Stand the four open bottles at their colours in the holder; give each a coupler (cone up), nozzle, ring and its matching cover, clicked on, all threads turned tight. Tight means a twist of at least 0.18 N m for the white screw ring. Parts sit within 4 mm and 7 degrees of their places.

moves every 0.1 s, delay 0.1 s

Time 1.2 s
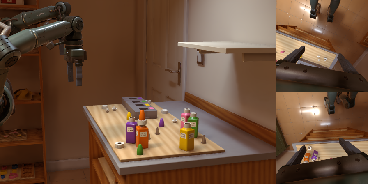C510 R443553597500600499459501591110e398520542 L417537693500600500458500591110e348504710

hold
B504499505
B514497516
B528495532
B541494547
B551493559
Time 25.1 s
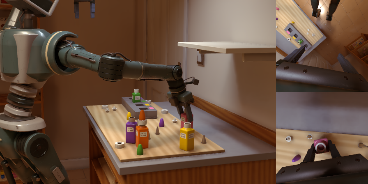C510 R555598628530594518553500415040e480536573 L434492748500600500423500564110e364459735

hold
R500501500500500500495
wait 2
R499488501
R497477505
R489472518500502500500
R481476530500505500500
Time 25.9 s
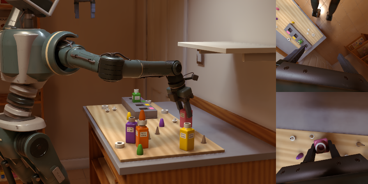C510 R554592630530594518552500415040e480536572 L434492748500600500423500564110e364459735

R475484538500506500500
R472492541501506500500
R471496542501506500500
R471497542501506501500
R471497543501506501500
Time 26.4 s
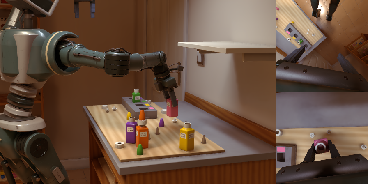C510 R540586650532594514543499410040e485533577 L434492748500600500423500564110e364459735

R471496542500507500500
R470496543500507500500
R471496543501506500500e523483536 Le500499500
R471497542501506501500
R471496542501507501500
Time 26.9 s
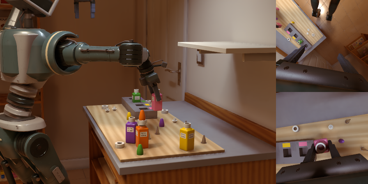C510 R525584673533594511532500405040e497526592 L434492748500600500423500564110e364459735

R470498541500506501500
R473498539500506500500
R481503528e509491535
R488509517501503501500e505496522
R495508507e502499509
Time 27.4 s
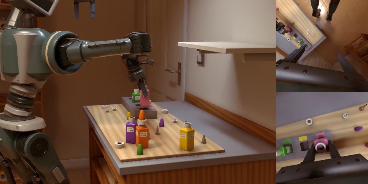C510 R513584692534594507522499403040e506518615 L434492749500600500423500564110e364459735

Re500499503
hold
hold
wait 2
R500501499
R501503499500501500500
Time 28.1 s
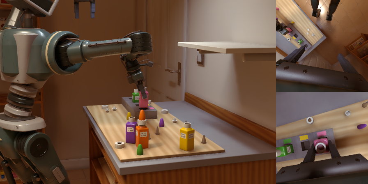C510 R512586693533594507521500402040e506518617 L434492748500600500423500564110e364459735

R501505499
R500506500
R500506500
R500505500
R500505500
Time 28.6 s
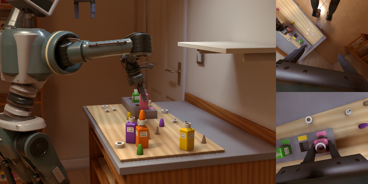C510 R512589693533594507520500402040e506519618 L434492748500600500423500564110e364459735

R500505500
R500505500
R499505500
R499505500
R500505500
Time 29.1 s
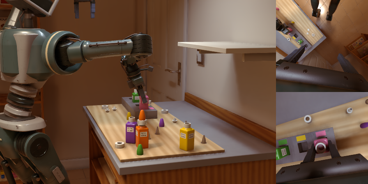C510 R512591693534594507520500402040e507520618 L434492748500600500423500564110e364459735

R500506500
R500506500
R500505500
R500504500
R500503500
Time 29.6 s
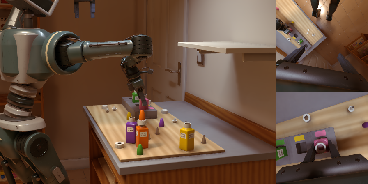C510 R512595693534594507520500402040e507521619 L434492748500600500423500564110e364459735

hold
hold
R499500500500500500513
hold
R500500500
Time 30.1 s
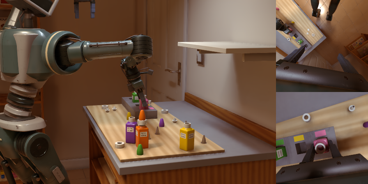C510 R512595693534594507520500402048e507521619 L434492748500600500423500564110e364459735

hold
hold
hold
R500487500
R500472500500500500510
R501459498
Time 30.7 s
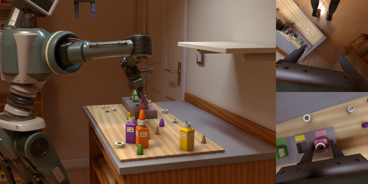C510 R512592693534594507520500402053e507521619 L434492749500600500423500564110e364459735

R502454493e495486486
R507467476499498501500e492495469
R512484460498496503500
R516495450498495504500
R517499448499494504500
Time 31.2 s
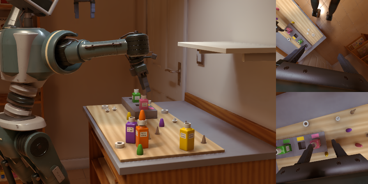C510 R515576681530595507524500403062e503518605 L434492748500600500423500564110e363458735

R516500448498494504500
R516500449498495503500
R516501449498495503500e471524464
R516501449498495504500e472524470
R516500448497495504500e473523475
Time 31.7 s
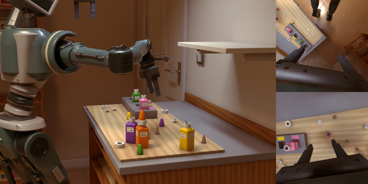C510 R523576653522597508534500406062e489531580 L434492748500600500423500564110e363459735

R516500448497495504500e474518478
R516500448497494503500e476515482
R516500448497494503500e479513486
R516500448497495504500e483511490
R516500448497495504500
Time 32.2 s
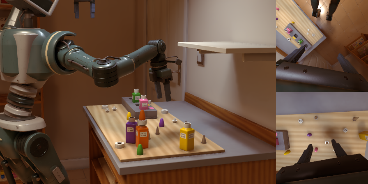C510 R531576626514599507544500410062e475541569 L434492748500600500423500564110e364459735

R515500449497495503500
R515500448497494503500
R516500449497494504500
R516500448497495504500
R516500449497495503500
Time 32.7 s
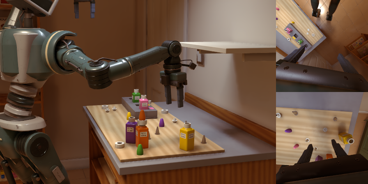C510 R539576598506600505553501415062e470542566 L434492748500600500423500564110e363459735

R515500449497494503500
R515504450497494503500
R514509455497495503500
R510516471497497501500
R504520488
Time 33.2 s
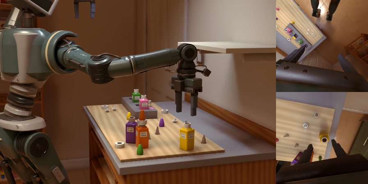C510 R546579572500600501560501420062e472537567 L434492748500600500423500564110e363459735

R501514498
hold
hold
hold
hold
R501511502e501505501
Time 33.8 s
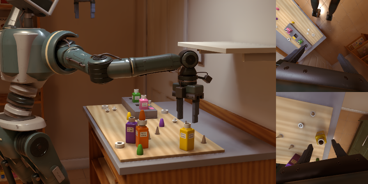C510 R546584571501600500561500420062e472537567 L434492748500600500423500564110e363459735

R501521504e501506501
R501526503e499505500
R500526501e500503500
R500523499e499503500
R500516500500500500474e502503501
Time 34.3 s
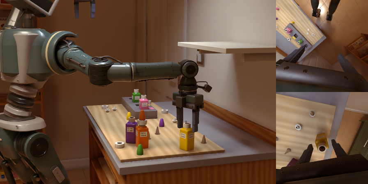C510 R547594572500600500561499420062e472539567 L434492748500600500423500564110e364459735

R500508500e502502501
R501503500
hold
R500500500
hold
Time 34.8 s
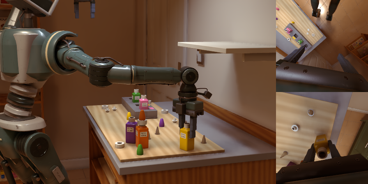C510 R547598572500600500561500420040e472540567 L434492748500600500423500564110e364459735

hold
R500500500500500500496
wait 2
R498489506500498500500
R496479515500497500500
R491478530500494500500
R487482543500490500500
